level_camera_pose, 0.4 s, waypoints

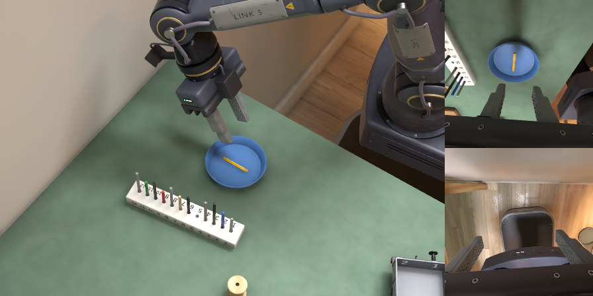R 162 906 1069, 0 100 0, 48 0 88, 110. L 36 979 682, 38 90 -24, 53 0 85, 40. Camera 1875, 2 84 55, 100 -2 0
R540727517500600500548500588110 L509745421538590476553500585040

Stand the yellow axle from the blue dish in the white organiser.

L507755418549581467555500583040
